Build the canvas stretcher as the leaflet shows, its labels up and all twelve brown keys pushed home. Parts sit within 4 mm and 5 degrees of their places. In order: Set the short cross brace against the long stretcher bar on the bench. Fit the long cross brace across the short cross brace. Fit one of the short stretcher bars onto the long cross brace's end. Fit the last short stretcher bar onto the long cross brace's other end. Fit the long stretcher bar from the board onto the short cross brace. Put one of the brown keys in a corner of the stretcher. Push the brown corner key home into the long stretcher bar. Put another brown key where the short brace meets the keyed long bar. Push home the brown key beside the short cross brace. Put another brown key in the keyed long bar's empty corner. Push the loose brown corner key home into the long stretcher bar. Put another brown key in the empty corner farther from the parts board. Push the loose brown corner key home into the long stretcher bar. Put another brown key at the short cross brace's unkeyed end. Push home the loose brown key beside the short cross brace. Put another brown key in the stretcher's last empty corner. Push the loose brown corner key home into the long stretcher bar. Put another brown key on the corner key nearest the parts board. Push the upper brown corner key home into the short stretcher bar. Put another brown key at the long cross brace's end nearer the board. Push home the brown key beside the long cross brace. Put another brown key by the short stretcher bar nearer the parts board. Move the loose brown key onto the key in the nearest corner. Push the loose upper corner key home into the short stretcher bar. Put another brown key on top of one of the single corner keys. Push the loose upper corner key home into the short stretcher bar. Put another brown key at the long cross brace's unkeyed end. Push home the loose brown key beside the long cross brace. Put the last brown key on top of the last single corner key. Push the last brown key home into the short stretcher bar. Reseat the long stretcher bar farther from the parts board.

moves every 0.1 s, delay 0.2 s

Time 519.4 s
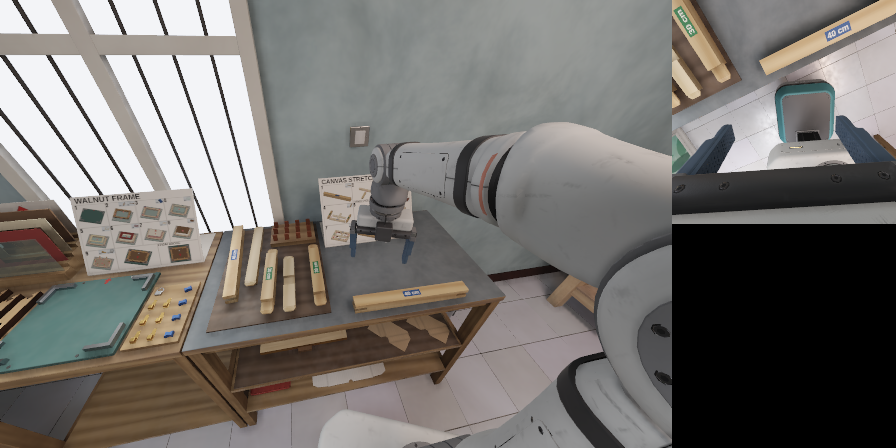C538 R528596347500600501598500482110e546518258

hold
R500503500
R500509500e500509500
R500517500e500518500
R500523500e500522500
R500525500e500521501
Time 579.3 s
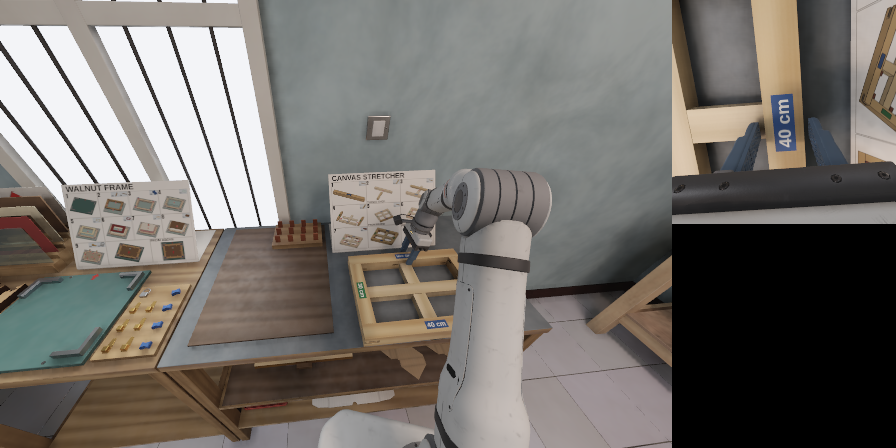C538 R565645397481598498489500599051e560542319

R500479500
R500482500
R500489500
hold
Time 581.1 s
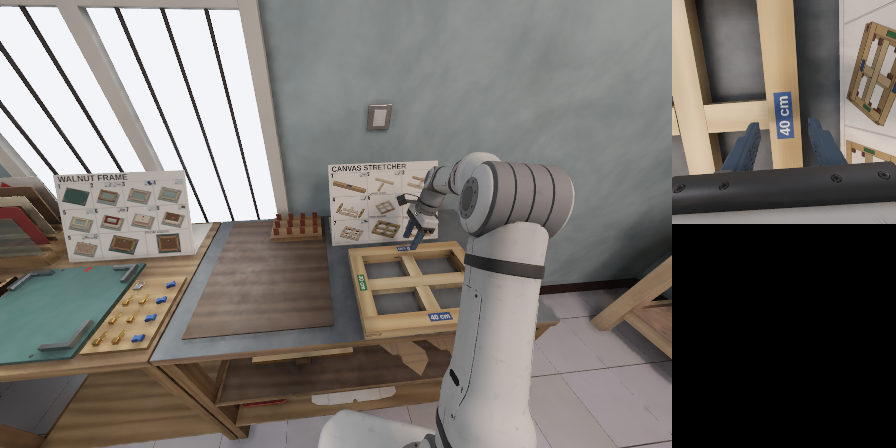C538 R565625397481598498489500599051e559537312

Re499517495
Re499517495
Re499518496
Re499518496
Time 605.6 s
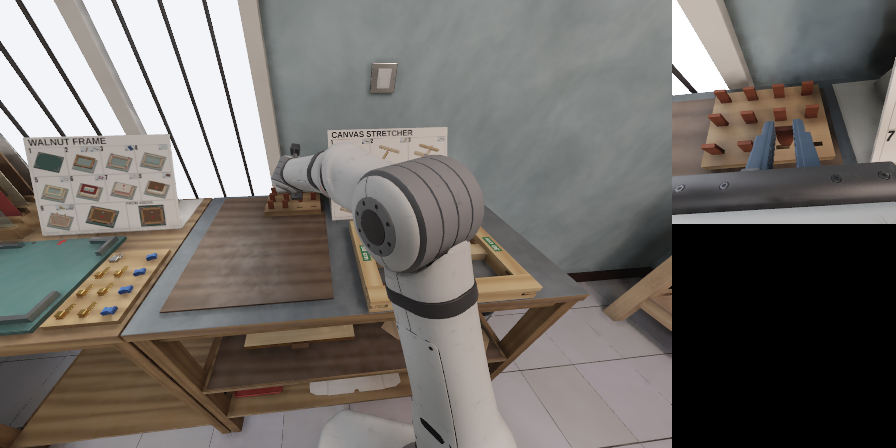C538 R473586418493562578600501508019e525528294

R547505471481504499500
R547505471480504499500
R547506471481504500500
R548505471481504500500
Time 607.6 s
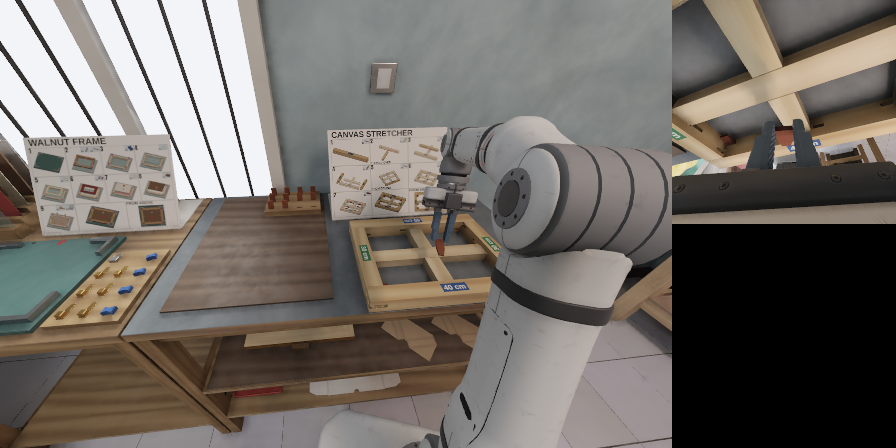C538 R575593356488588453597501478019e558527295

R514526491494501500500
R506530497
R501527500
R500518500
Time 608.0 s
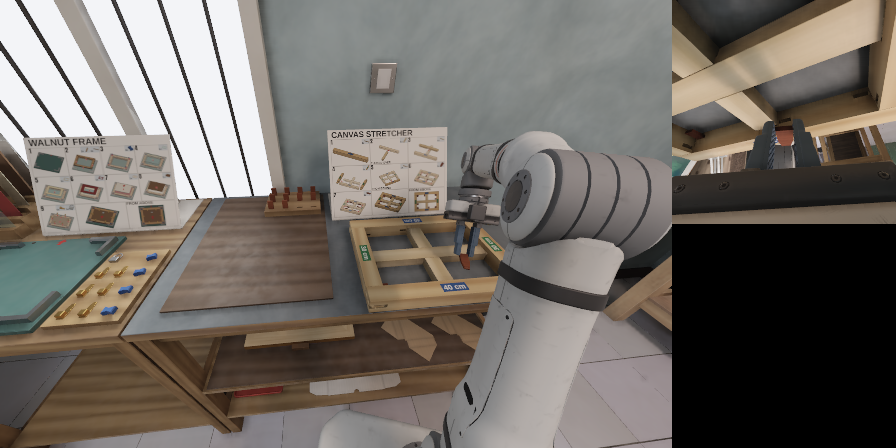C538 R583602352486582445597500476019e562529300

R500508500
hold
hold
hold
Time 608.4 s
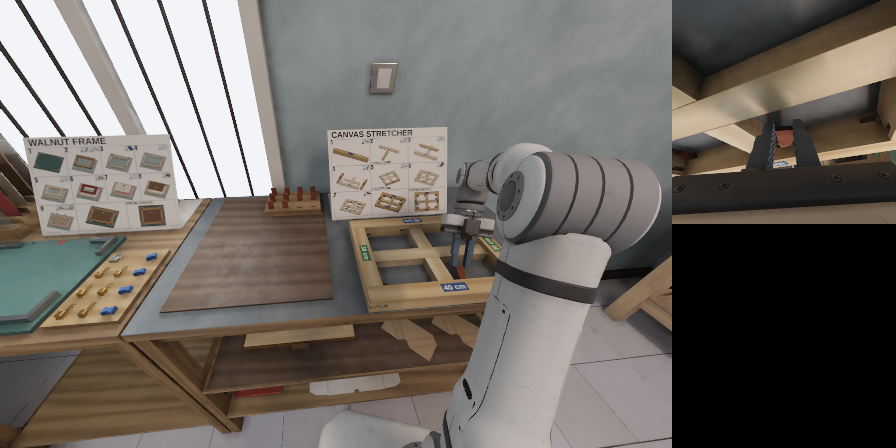C538 R583608352487582445597499476019e563530301

R498502498
R496503497501501500500
R496502496
R498500496
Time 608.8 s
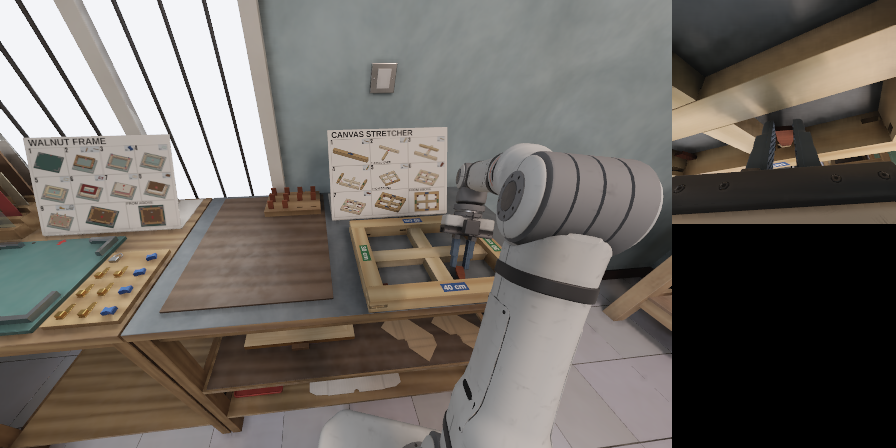C538 R582609351486583445597500475019e562530300

R499500497
R499500497
R499499495
R499499494
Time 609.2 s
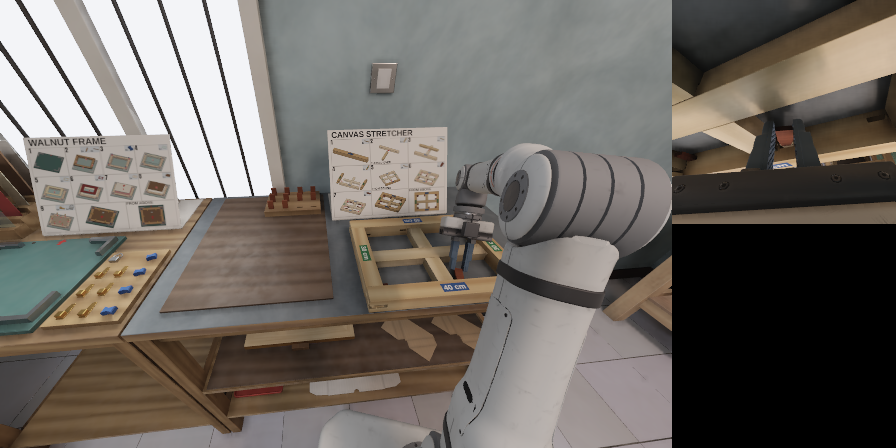C538 R581609349486583445597500475019e562529299

R498500494
R498500494
R499500496
hold
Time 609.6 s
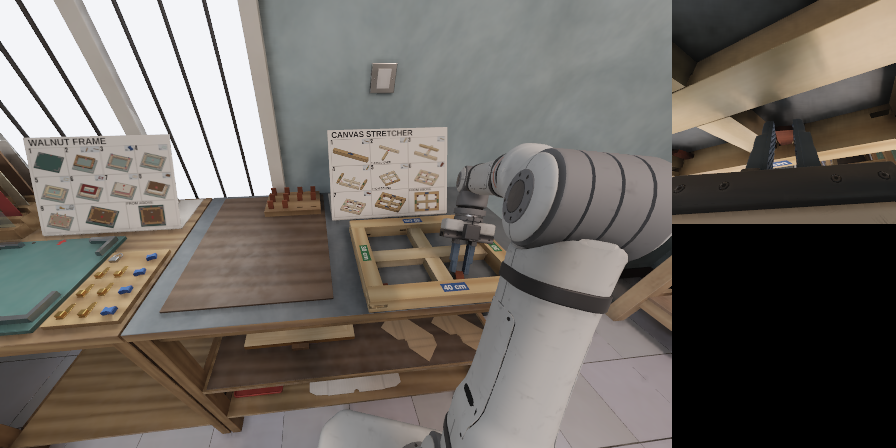C538 R580609347486583445597500475019e561528297

hold
hold
R500499500500500500510
hold
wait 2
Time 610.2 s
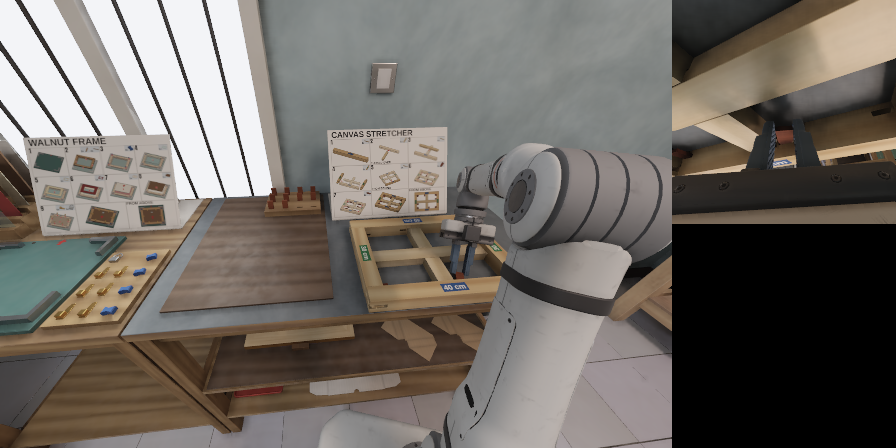C538 R580609347486583445597500475022e561527296

R501496502
R502490507500500500497
R502486510
R502485509
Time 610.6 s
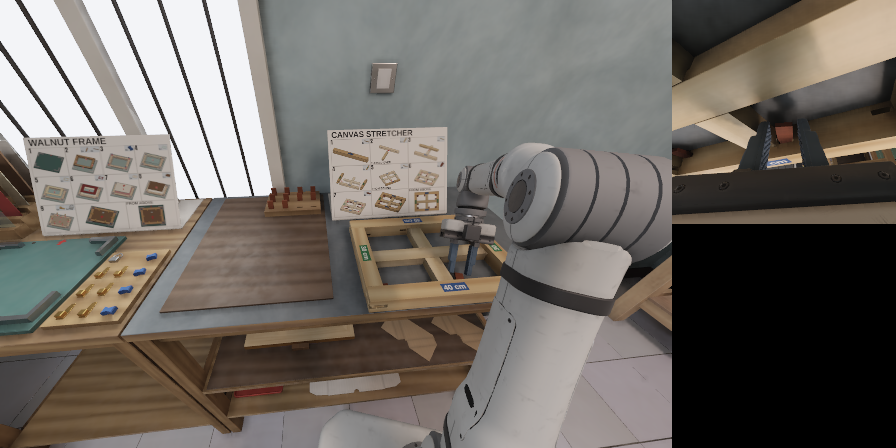C538 R581607347486583446597500475029e561528297

R502489506
R501495503500500500497
hold
R500500500500500500497
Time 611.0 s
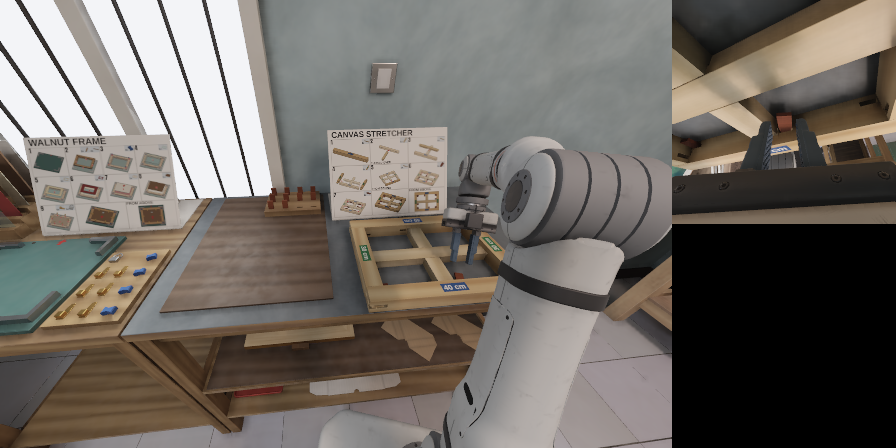C538 R582602351486583446597500475023e562528298

hold
hold
hold
R501489502501501500540
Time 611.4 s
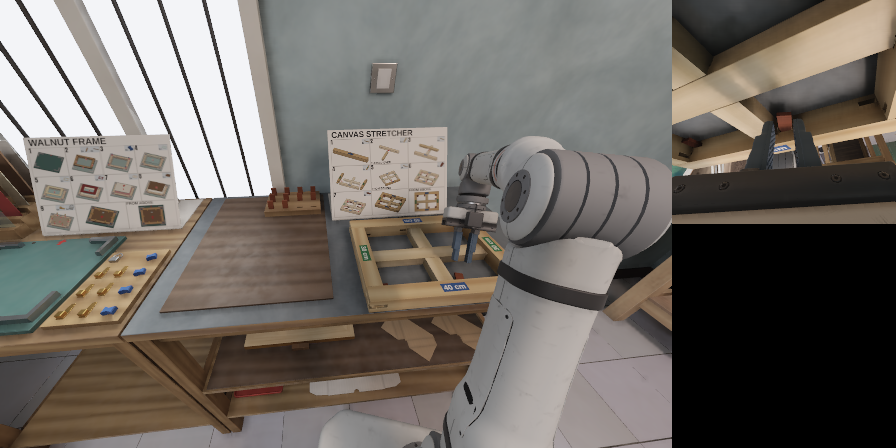C538 R582602351486583445597500475020e562528298

R501480503502503500540
R501484499504509499540
R501495493506515497540
R502500489508520496540
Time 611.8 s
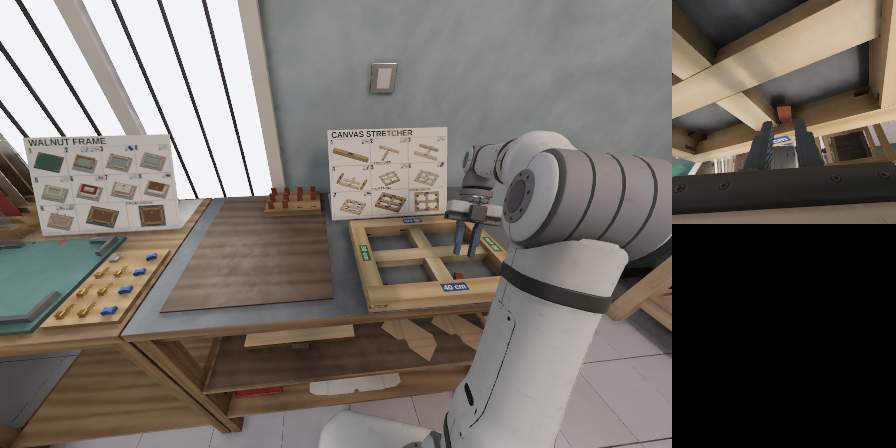C538 R582597351482585451594500466036e562527296

R503501487510524494540
R504501486511527492540
R504501485511529491540
R506501484511530489500
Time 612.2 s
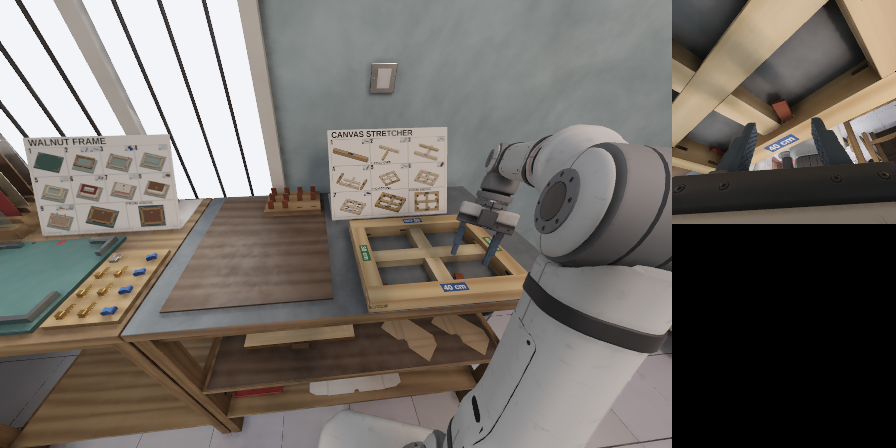C538 R583597346477592469578499438067e559522282

R507501484509530488500
R507500483507528487500
R507500484505527487500
R506500485504524489500
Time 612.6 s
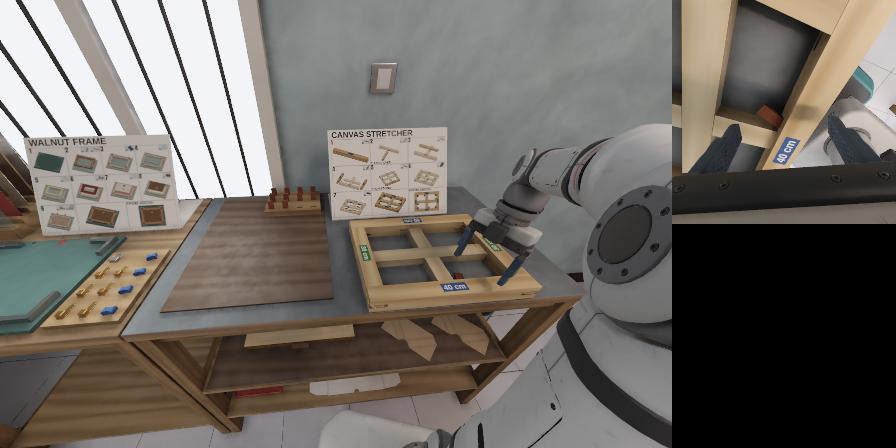C538 R586598339485599492544500410098e552518265

R506502488503520490500
R505510491501515492500
R503519494500509495500
R501523497500504498500
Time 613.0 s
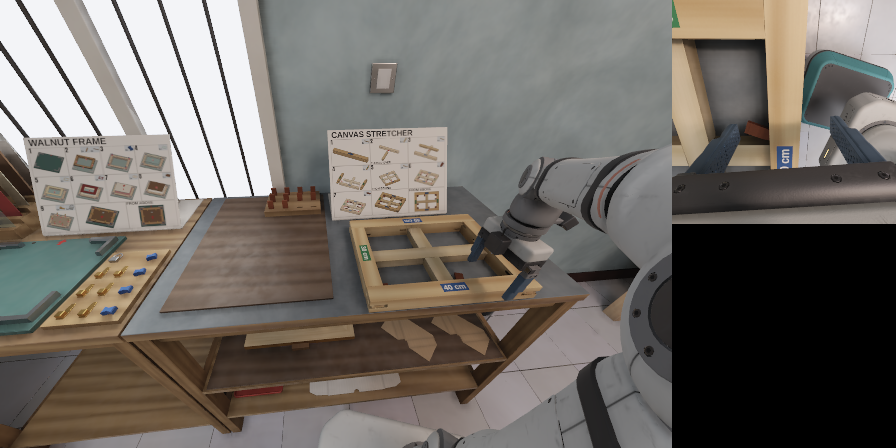C538 R589600334498600500514500401098e547518255

R500521499
R500513500
hold
hold
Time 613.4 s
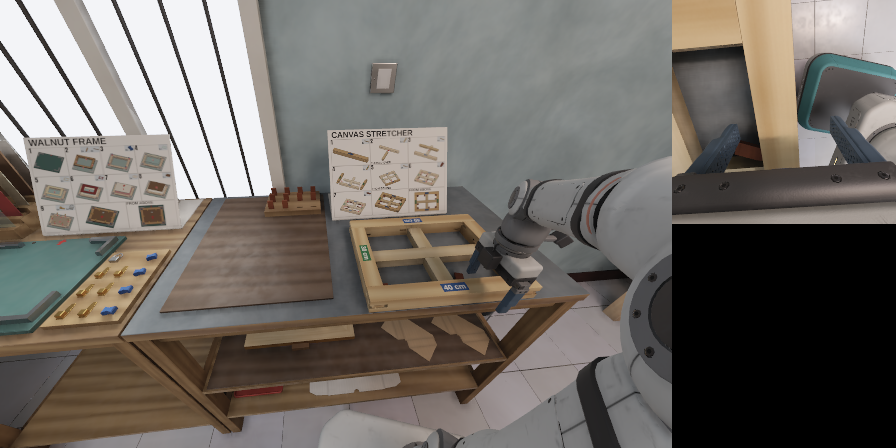C538 R589608333500600500510500401098e547518257

hold
R499504501500501500500
R497508502501501500500
R495507501
R494503500
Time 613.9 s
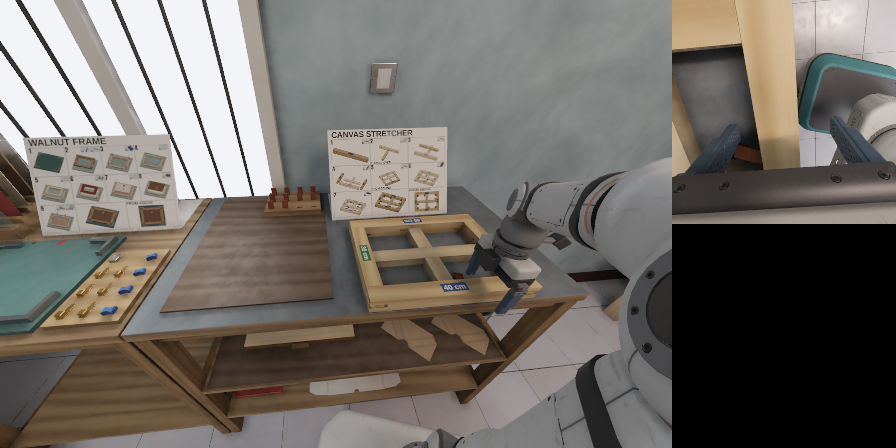C538 R589609333500600500510500400098e548518257

R493501501
R493500502
R493500502
R494500501
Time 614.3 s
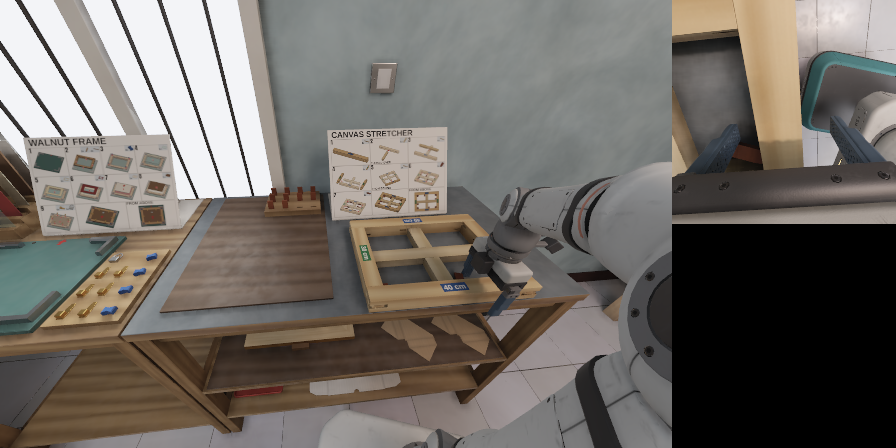C538 R586611334500600501510501400098e547518256

R496500501
R498499503
R499500508
R499500511
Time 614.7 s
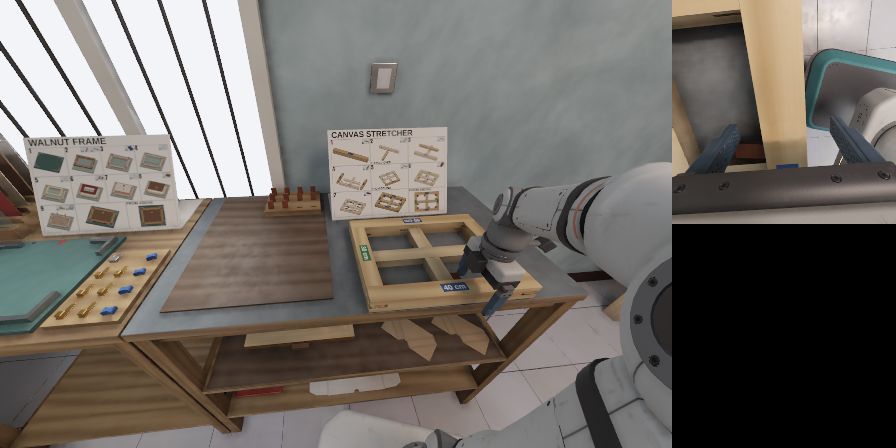C538 R584611334500600501509501400098e547518256

R496500508
R493499503
R491499499
R491500498
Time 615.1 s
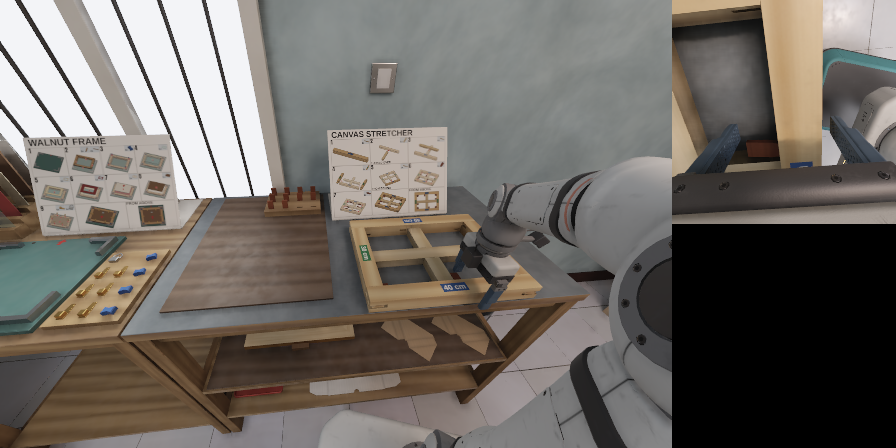C538 R582611338500600501509501400098e548518258

R494500499
hold
hold
hold
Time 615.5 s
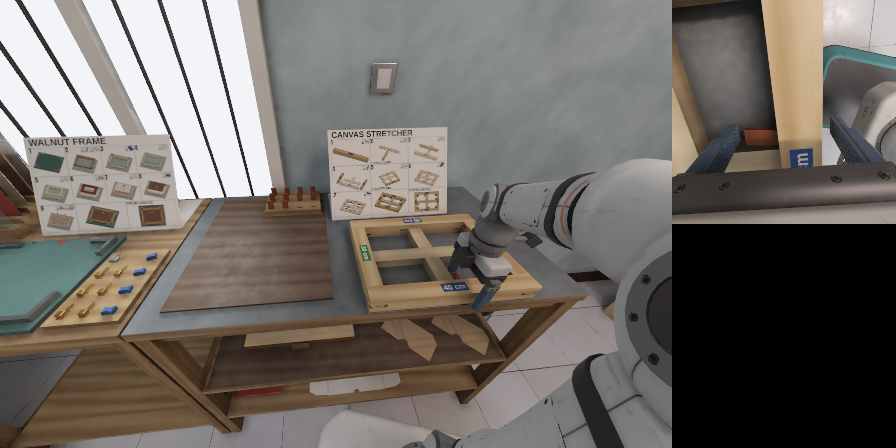C538 R579611337500600501509501400098e547518257

R500500500500500499466
hold
R500500500500500500500
hold
hold
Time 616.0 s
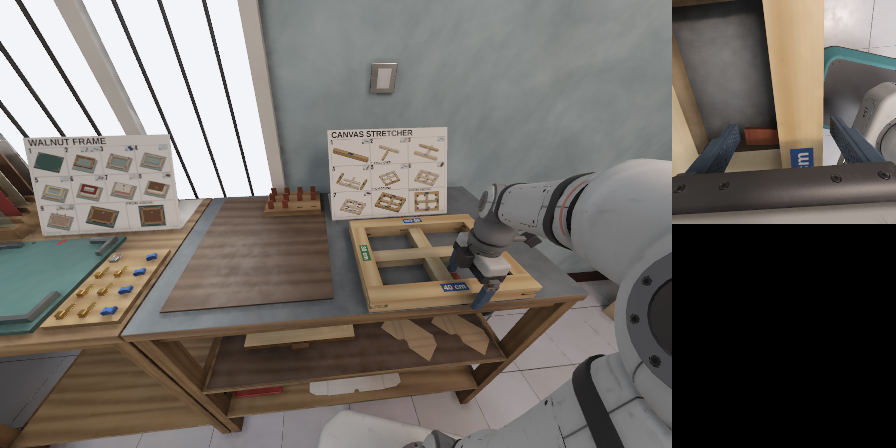C538 R579611337501600501510501400092e547518257

hold
hold
hold
hold
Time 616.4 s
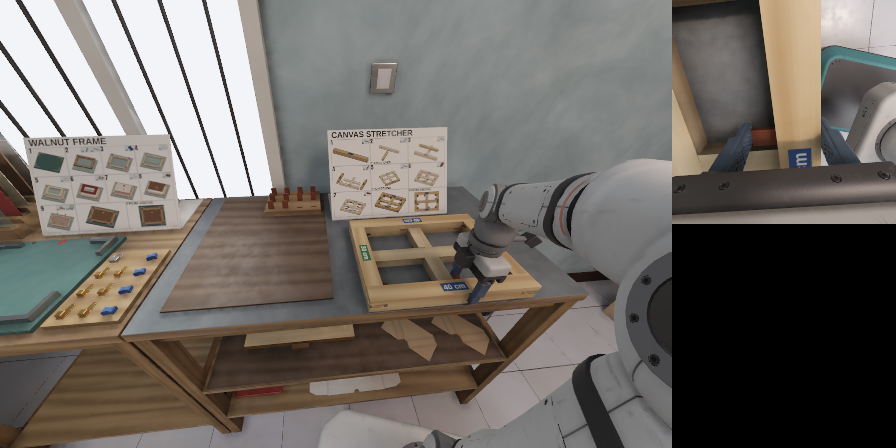C538 R579611337500600501510501400067e547518257

hold
R500500501500500500510
R500500501500500500508
hold
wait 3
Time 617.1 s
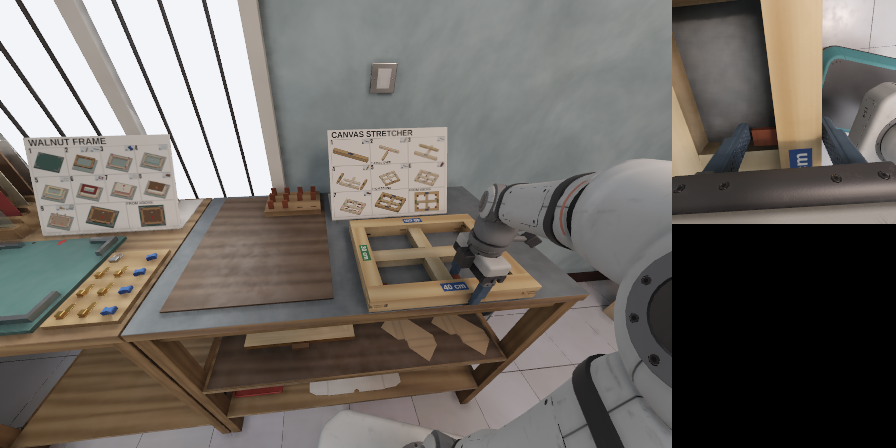C538 R579611337500600501510501400075e547518257

R500492500
R500480500
R496472502500498499500
R488470507500495497500
R477477514500491495500
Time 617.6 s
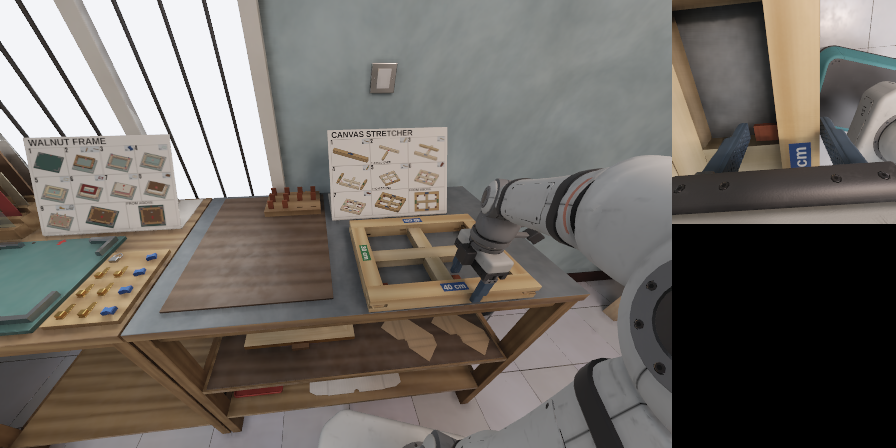C538 R579605337501600501510501401075e546518255

R466489521501487492500
R459497526502484491500
R457498527503483490500
R457498527504483490500
